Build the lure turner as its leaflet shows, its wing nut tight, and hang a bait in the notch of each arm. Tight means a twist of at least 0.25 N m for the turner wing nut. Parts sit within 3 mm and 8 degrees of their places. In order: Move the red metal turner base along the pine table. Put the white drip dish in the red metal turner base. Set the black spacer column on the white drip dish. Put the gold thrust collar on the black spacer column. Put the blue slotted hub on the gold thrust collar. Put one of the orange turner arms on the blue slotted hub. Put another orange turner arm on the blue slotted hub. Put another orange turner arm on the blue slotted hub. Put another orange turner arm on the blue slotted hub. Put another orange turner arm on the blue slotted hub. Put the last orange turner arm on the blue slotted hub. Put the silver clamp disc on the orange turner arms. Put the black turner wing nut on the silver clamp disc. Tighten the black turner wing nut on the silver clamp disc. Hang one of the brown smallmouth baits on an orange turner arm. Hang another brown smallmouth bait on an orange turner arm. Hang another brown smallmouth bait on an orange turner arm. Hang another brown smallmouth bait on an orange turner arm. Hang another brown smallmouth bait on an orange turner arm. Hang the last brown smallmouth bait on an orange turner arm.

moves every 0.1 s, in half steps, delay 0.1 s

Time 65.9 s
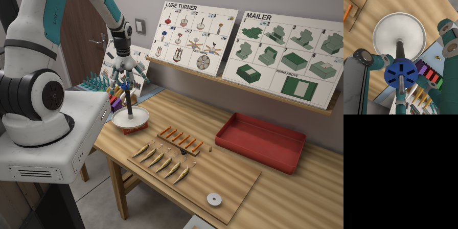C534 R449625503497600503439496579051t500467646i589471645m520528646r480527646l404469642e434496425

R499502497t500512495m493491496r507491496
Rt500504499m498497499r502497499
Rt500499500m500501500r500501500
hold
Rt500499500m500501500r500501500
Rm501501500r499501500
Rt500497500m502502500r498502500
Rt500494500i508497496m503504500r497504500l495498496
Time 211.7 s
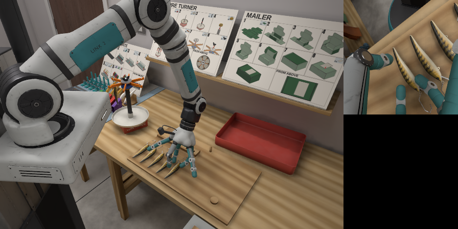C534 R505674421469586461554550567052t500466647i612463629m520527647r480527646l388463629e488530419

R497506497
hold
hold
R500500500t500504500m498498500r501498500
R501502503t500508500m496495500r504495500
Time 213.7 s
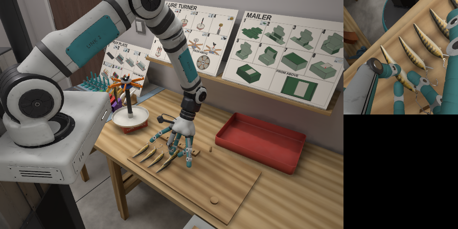C534 R503660433467589470567545559021t500487644i599467640m513513646r483517646l400468639e481517417

R470428597509552490500i494502503l506502503
R474430603508556488500
R476432604506556487500i498501501l503501501
R478432604505556489500
R482432605505558489500
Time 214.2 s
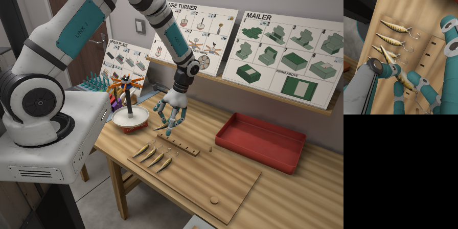C534 R497641461468594492592533521021t500487644i593469643m513513646r483517646l407470643e469506418

R485432604504560489500
R481432603501560490500
R479432602500562492500
R474434603499562491500
R466436603499564491500
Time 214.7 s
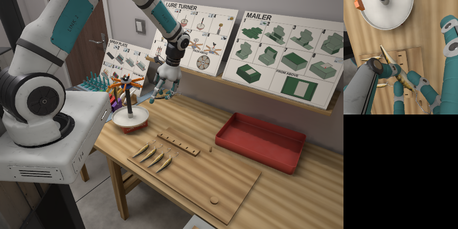C534 R493624490478597507592523467021t500487644i593470643m513513646r483517646l407470643e459501420

R456442602497564491500
R445452598495566490500
R434462597494566492500
R421474593494564492500
R412486588492560493500
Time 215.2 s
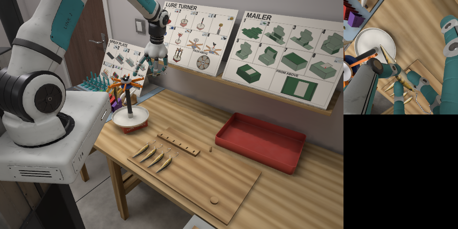C534 R478612518492599511558513420021t500487644i593470643m513513646r483517646l407470643e447502428

R404500581491556495500
R399512576491554495500
R400526567491548495500
R406536559490542497500
R431542541492532500500
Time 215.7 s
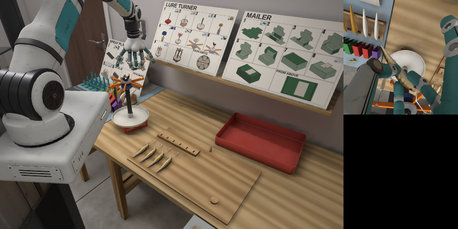C534 R452617538500600502515502401021t500487644i593470643m513513646r483517646l407470643e435515443

R457540524496520499500
R481526509
R494508500
hold
hold
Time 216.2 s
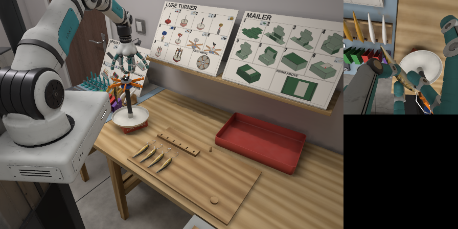C534 R446623542501600500506500400021t500487644i593470643m513513646r483517646l407470643e433521447

hold
hold
hold
R503498497
hold
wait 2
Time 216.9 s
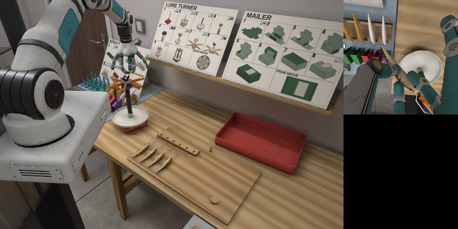C534 R447623542500600500507500400021t500487644i593470643m513513646r483517646l407470643e433521447

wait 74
R493504502500496500500
R487512507500492500500
R488516505
R496518501500498500500
R499518497497498501500
R500522492492500500500
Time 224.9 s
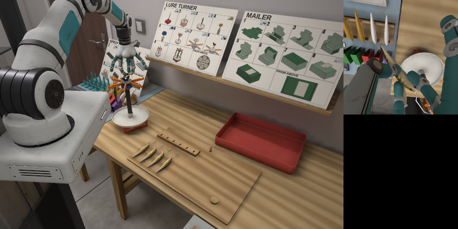C534 R445627543500600500511500401021t500487644i593470643m513513646r483517646l407470643e433525450

R502528486484500497500
R503530482478500495500
R505528478476500495500
R503522478480500496500
R503512484489500496500
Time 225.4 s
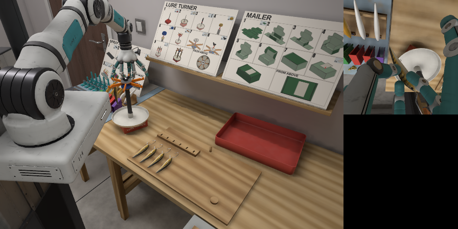C534 R446635539503599483510483402017t500487644i593470643m509512645r487516645l407470643e432537455

hold
Rt500498503i520494486m501501503r500501502l480494486
Rm500500503r501499502
Rm500500502r502498501
Rr503496500l494498495
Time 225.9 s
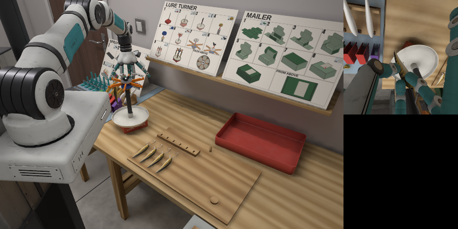C534 R446636538504598480510479403018t500485646i610464632m509513647r488516647l390465632e432538455

Rt500502499i501499499m498498499r501498499l499499499
Rt500501500m500500499r502497500l499499500
Rt500499500
Rt500499500r501499500
hold
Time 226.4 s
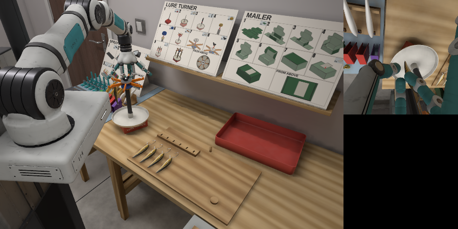C534 R446636538504598480510479403014t500485647i613463629m509512646r491512647l387463629e432538455

hold
hold
hold
hold
hold
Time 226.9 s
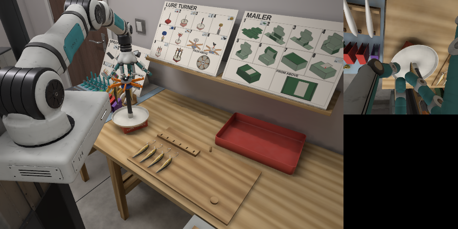C534 R446636538504598480510479403014t500485646i613463629m509512646r491512646l388463630e432538455

hold
hold
hold
hold
hold
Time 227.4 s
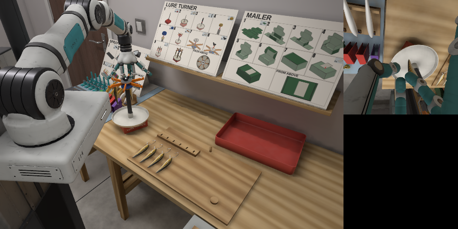C534 R446636538504598480510479403014t500485646i613463629m509512646r491512646l388463630e432538455

R495488511502500501500t500498500m501501500r499501500
R490474524506500502500t500495500m503504500r497504500
R487444521511500504500t500492500m505506500r495507500
R488418511518500503500t500490500m506508500r494509500
R488400505522500505500t500489501m507509501r493509501
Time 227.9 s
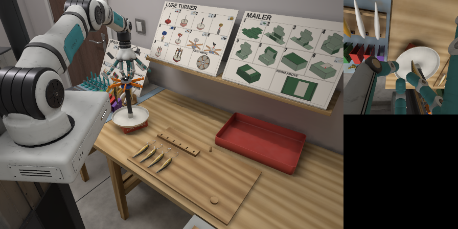C534 R444628543503599486510486402026t500479646i613463629m512516646r488517646l388463630e431532453

R487402500522498505500t500489501m507510501r493510501
R497424491515494505500r495507500
R508450473505486504500t500496500
R528468442498472508500
R544476411493460510500
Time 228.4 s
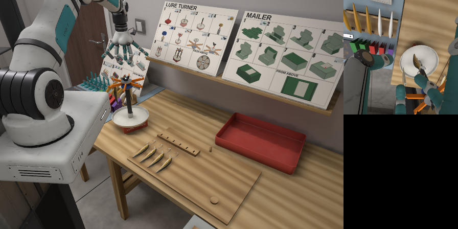C534 R443609540499600498519499402051t500466647i613463629m520527647r480527646l388463630e432513442

R554486391490452512500
R558494386490448514500
R560504387489448515500
R558514386488448517500
R558528388490446520500
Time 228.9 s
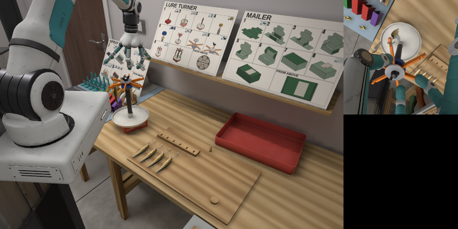C534 R458607511490599488560497420052t500466647i613463629m520528647r480528646l388463630e440499428

R557538390492446520500
R555548396494446521500
R552556399495446522500
R550566405497446524500
R547574408499446525500
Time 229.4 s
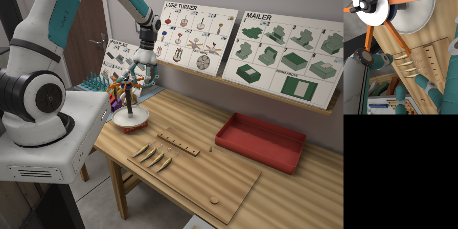C534 R472620482479595475591509460052t500466647i613463629m520528647r480528646l388463630e450500424

R544578411503444524500
R542578412505442525500
R542578412509440526500
R542580412511438526500
R542578410513438525500
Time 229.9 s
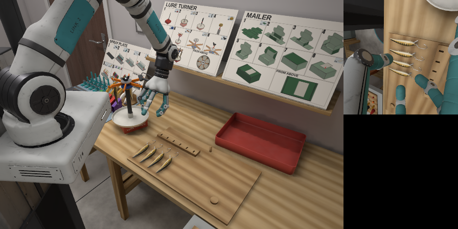C534 R484641458473590467594533512052t500466647i613463629m520528647r480528646l388463630e463508425

R542576412513440525500
R540574412513442527500
R541572416513444525500
R534560431511456520500
R524544449506470514500
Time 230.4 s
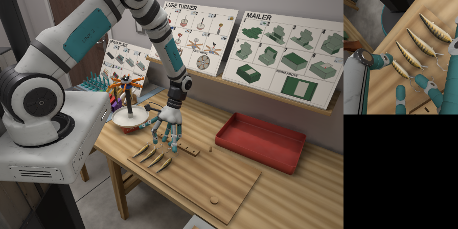C534 R495662435469587462563548561052t500466647i613463629m520528647r480528646l388463630e478520423

R513524473504484508500
hold
hold
hold
hold
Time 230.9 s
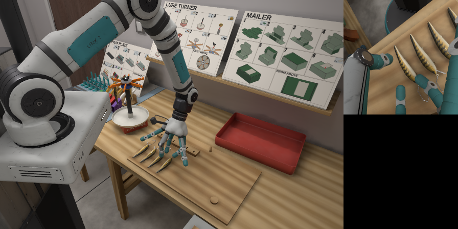C534 R498666430469587461554550568052t500466647i613463629m520528647r480528646l388463630e481522422

hold
hold
R496498499
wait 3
R492520491500498500500
R488540484
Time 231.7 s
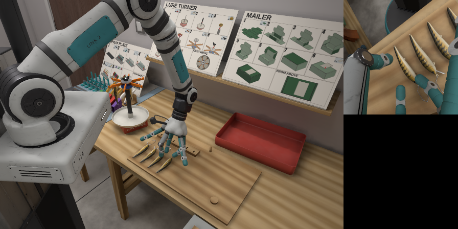C534 R497667430469587461554550568052t500466647i613463629m520528647r480528646l388463630e481523423

R490546486500498500500
R495538494
R499522497
hold
hold
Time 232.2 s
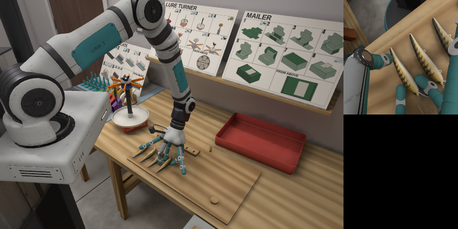C534 R496676428469587461553550569052t500466647i613463629m520527647r480527646l388463630e483529425

hold
R498502499t500505500m497497500r502498501l499500499
R499504502t500508500m495495500r504495501
R501504503t500511499m494493500r505493500
R501504503t500511499m493492500r506493500
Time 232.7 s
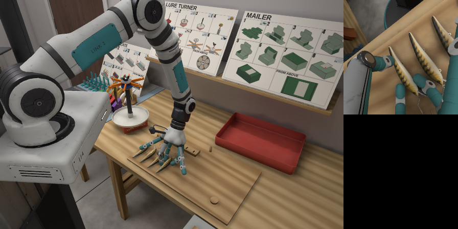C534 R497677429469587461553550569039t500474647i613463629m517522647r483522647l389464631e483530425

R501504504t500511500m493491500r502500500
R501502504t500501499m498499499r503499499
R501502503t500504498i498501502m495497497r507496498l501500500
R502502501t500503497i495502505m495498497l504501503
R500502500i493503506l505502504
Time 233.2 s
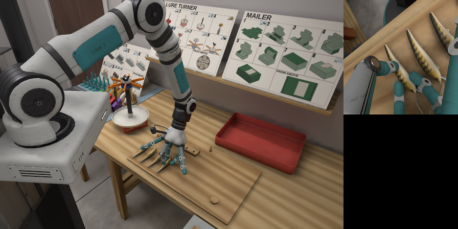C534 R497678430469587461553550569024t500483645i611464631m515515646r484516646l393465634e484531425

R498498499t500502499i493502506l503501503
R498480499t500501500i494502505l501500501
R498462499i494502504
R492450504501500498500i497501502l501500500
R480444511503502497500
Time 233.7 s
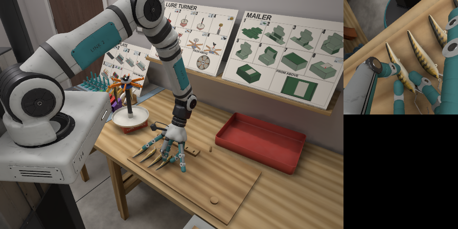C534 R497672431470587461553549569022t500485644i601467639m515514646r484515646l398466638e482526424

R456440526508506494500i497501502l501501501
R433438542511508491500l504502503
R416440549511508491500i496501502
R406444548511506491500l501500501
R400446545511504491500i498501501l501500500
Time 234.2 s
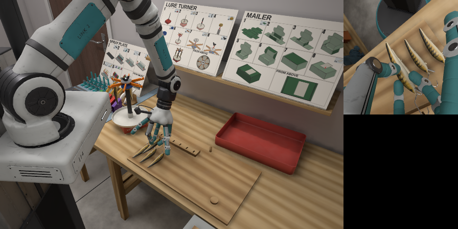C534 R479656442475592471561538570022t500485644i597468641m515515646r484515646l401468641e465508424

R397446542511504493500i496501502l500500499
R396446537510502495500
R395444535510502495500l503501501
R398444533508502494500l505501503
R399444536508504496500
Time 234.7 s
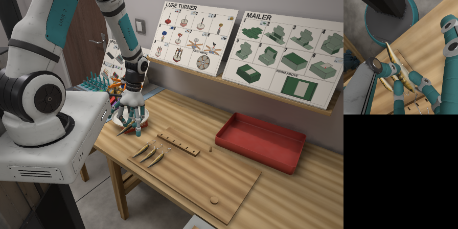C534 R452642453482596479565527571022t500485644i593469643m515514646r484515646l404469641e443493419

R400444540508506496500
R402444547508508494500
R409446558511514491500
R414450568514520490500
R424458577515524486500
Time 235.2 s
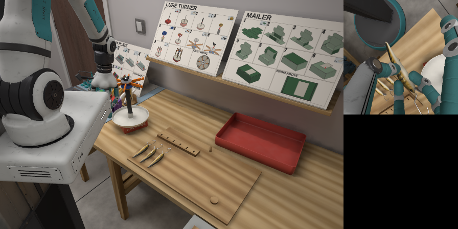C534 R427628468489599489574515566022t500485644i593469643m515514646r484515646l407469643e427486411

R437468583515526484500
R454482574513524485500
R470492556509520490500
R487496529506512495500
R498498508
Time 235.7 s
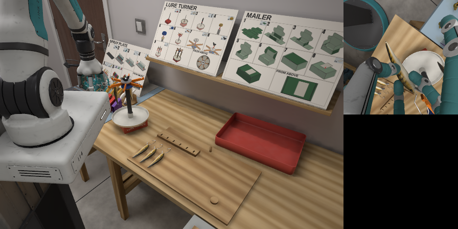C534 R416623485500600499586500551022t500485644i593469643m515514646r484515646l407469643e420487414

hold
hold
hold
hold
R505500497
hold
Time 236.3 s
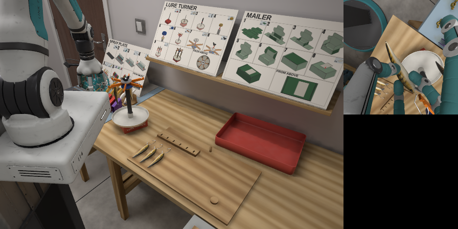C534 R416624485500600500586500551022t500485644i593469643m515514646r484515646l407469643e420487414

hold
R501498498
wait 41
R499508497
R497518497
R499522497
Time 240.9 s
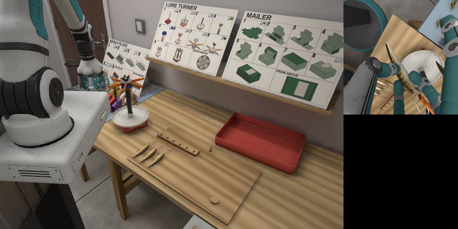C534 R416625485500600500586500551022t500485644i593469643m515514646r484515646l407469643e420488416

R501518498
R501518498501498498500
R503518499503500497500
R510522503507500492500
R515528507509500486500
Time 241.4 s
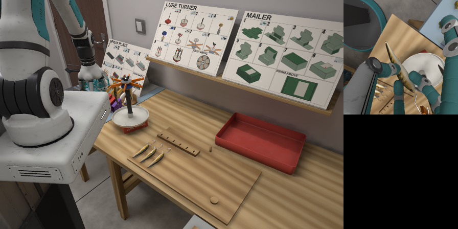C534 R416631486502600501586498551022t500485644i593469643m515514646r484515646l407469643e419490419

R519528508510500482500
R519522508509500484500
R511512504507500492500
Rm495499499
hold
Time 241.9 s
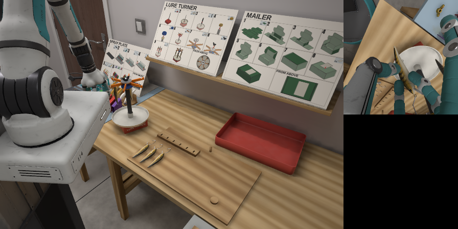C534 R420636488513599508585485551022t500485644i593469643m515515646r485515646l407469643e418492422

hold
hold
hold
hold
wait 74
R508504507
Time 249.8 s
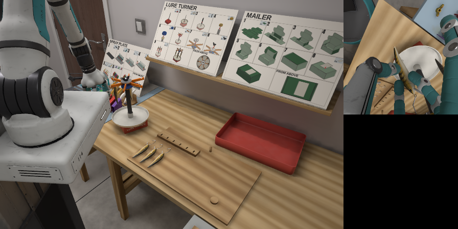C534 R420636488513599508585484551022t500485644i593469643m514514646r485516646l407469643e418492422

R517510514t500497501i503499498m497501499r503500499l497499498
R520510517t500489502i511497493m501507500r499506500l489497493
R520508517t500483502i516495490m505512500r496511500l482495488
R515502511t500485502i515495489m507512501r494511501
R510500503t500491501i510497492l490497492
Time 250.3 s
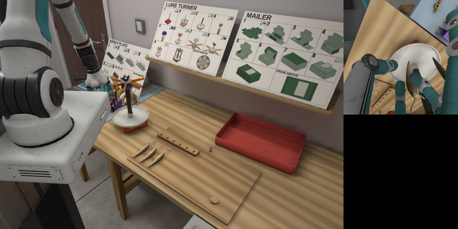C534 R424639492513599508585485551039t500472646i605466635m516522646r483522646l394466635e419495426

hold
R499498497r499501500
R483498488
R467500477500496500500
R468500469496484501500
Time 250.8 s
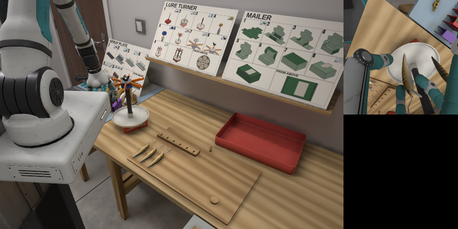C534 R423639491513599508585485551052t500466647i612463630m520528647r480527647l387464629e418494425

R479500466488468505500
R497504457484454510500
R512510447482444511500
R535516435481446513500
R557526423483456514500
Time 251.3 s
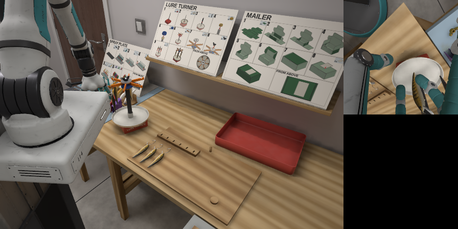C534 R420641480505600499560497580052t500466647i612464630m520528647r480527647l387464629e421493423

R578532417488474513500
R589534421491494510500
R595534429489510507500
R599536436488520505500
R601536443487524507500
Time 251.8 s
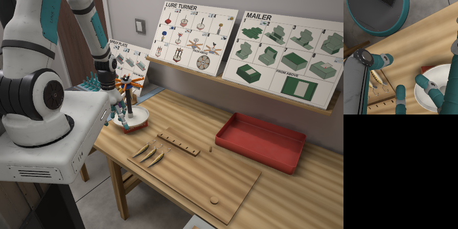C534 R442650459495599489551512585052t500466647i612464630m520528647r480527647l387464629e437496424

R604536448485522508500
R607536451479518512500
R608536456474512515500
R607536460474506517500
R604536461477498520500
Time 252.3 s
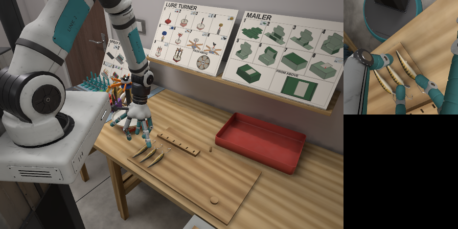C534 R470660446480594473561533572052t500466647i612464630m520528647r480527647l387464629e462509428

R591532463481494519500
R573526468486496512500
R546516479492498506500
hold
R501498498499498497500
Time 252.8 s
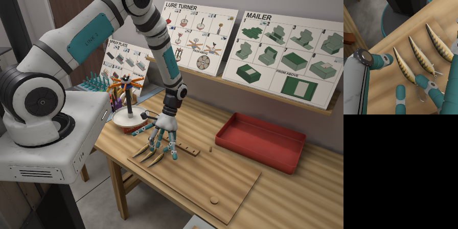C534 R489667437468587462554550568052t500466647i612464630m520528647r480527647l387464629e476522427

R498498499
hold
R495510494
R490530486
R488544484
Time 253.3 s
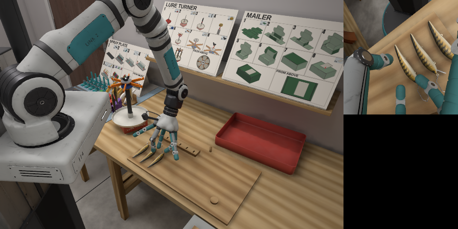C534 R488668437469587461554550568052t500466647i612464630m520528647r480527647l387464629e476524428

R492544491
R497530497
R499512497
hold
Rm499500500
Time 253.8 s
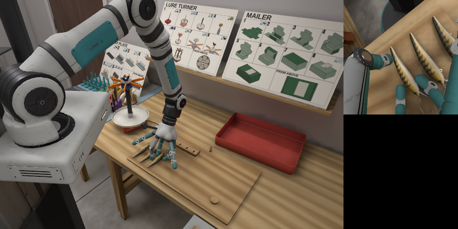C534 R487676435469587461554550568052t500466647i612464630m521527646r480527647l387464629e478529430

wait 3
R496498499
Rr500501500
R496498499
hold
hold
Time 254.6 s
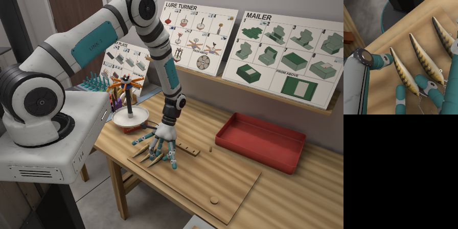C534 R487676435469587461554550568051t500466647i612464630m520527646r480527647l387464629e478529430

R498502499t500502500m499499500r501499500
R499504502t500506500m497496500r503496500
R501504503t500509500m495494500r505494500
R503504503t500510500m494493501r506492501
R501504503t500511500m494492501r507492501
R501504503t500506500m492491500r500503500
